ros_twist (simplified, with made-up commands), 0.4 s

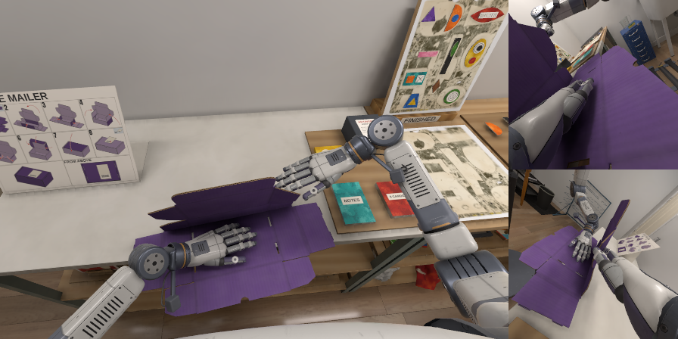R 454 -199 962, -3 21 -98, -12 97 21, 32, tips 55 104 74, 29 147 92, 4 153 102, -17 145 98, -39 121 88. L 353 52 807, 11 -29 -95, -30 90 -31, 30, tips 56 -104 74, 27 -143 97, 4 -154 101, -18 -144 98, -40 -123 85. Base. Head -6 52. Camera 122 -8 1502, 62 -6 -79, -10 -100 0

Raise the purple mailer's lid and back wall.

right_twist: {linear: {x: 0.242, y: 0.025, z: -0.069}, angular: {x: 0.18, y: 0.01, z: -0.43}}
right_gripper: {position: 0.030}
right_thumb: {thumb_x: 0.000, thumb_y: 0.000, thumb_z: 0.000}
right_index: {index_x: -0.004, index_y: -0.006, index_z: 0.006}
right_middle: {middle_x: 0.000, middle_y: 0.000, middle_z: 0.000}
right_ring: {ring_x: 0.000, ring_y: 0.000, ring_z: 0.000}
right_little: {little_x: 0.000, little_y: 0.000, little_z: 0.000}
left_twist: {linear: {x: 0.000, y: 0.000, z: 0.000}, angular: {x: 0.00, y: 0.00, z: 0.00}}
left_gripper: {position: 0.015}
left_thumb: {thumb_x: 0.000, thumb_y: 0.000, thumb_z: 0.000}
left_index: {index_x: -0.002, index_y: 0.005, index_z: 0.004}
left_middle: {middle_x: 0.000, middle_y: 0.003, middle_z: 0.005}
left_ring: {ring_x: 0.000, ring_y: 0.000, ring_z: 0.000}
left_little: {little_x: 0.000, little_y: 0.000, little_z: 0.000}
cmd_vel: {linear: {x: 0.000, y: 0.000}, angular: {z: 0.000}}
head: {pan: 0.00, tilt: 0.00}
